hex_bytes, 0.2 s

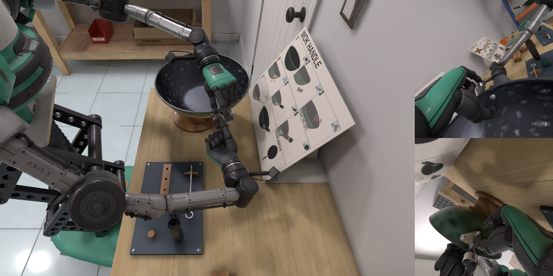R 35 537 484, -21 -55 81, -24 83 51, 12, tips 16 32 124, 14 73 127, 6 43 74, -10 40 66, -22 39 59. L 33 499 487, 18 87 -45, -33 49 81, 37, tips 18 -14 124, 14 -88 125, 6 -45 63, -10 -43 56, -22 -42 51. Base. Camera 646, -1 78 62, 100 1 0

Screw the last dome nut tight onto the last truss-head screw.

813822754800800800ED48008008008017ED7F9800800800800800800800800800800800800800800800C4E800800800800800800800800800800800800800800800800800800
